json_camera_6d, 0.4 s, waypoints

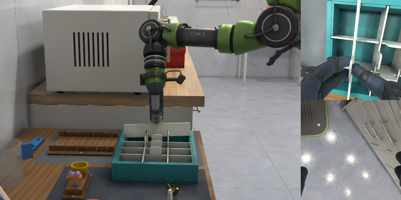R 494 -105 1504, -28 86 42, -77 -47 43, 126, tips 0 -75 146, 12 74 147, -12 74 147. L 17 50 1223, 4 93 37, -4 37 -93, 0, tips 0 7 144, 12 -7 146, -12 -7 146. Base. Camera 470, 1 -97 -25
{"right": {"position": [0.494, -0.105, 1.504], "rotation": [-0.571, 0.204, -0.795, -0.770, -0.469, 0.433], "gripper": 0.126, "thumb": [0.000, -0.075, 0.146], "index": [0.012, 0.074, 0.147], "middle": [-0.012, 0.074, 0.147]}, "left": {"position": [0.017, 0.050, 1.223], "rotation": [0.999, -0.019, -0.049, -0.038, 0.370, -0.928], "gripper": 0.000, "thumb": [0.000, 0.007, 0.144], "index": [0.012, -0.007, 0.146], "middle": [-0.012, -0.007, 0.146]}, "base": [0.000, 0.000, 0.000]}

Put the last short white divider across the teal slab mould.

{"right": {"position": [0.494, -0.105, 1.504], "rotation": [-0.571, 0.203, -0.795, -0.770, -0.469, 0.433], "gripper": 0.126, "thumb": [0.000, -0.075, 0.146], "index": [0.012, 0.074, 0.147], "middle": [-0.012, 0.074, 0.147]}, "left": {"position": [0.017, 0.059, 1.226], "rotation": [0.999, 0.005, -0.042, -0.041, 0.369, -0.929], "gripper": 0.000, "thumb": [0.000, -0.010, 0.135], "index": [0.012, 0.009, 0.138], "middle": [-0.012, 0.008, 0.138]}, "base": [0.000, 0.000, 0.000]}
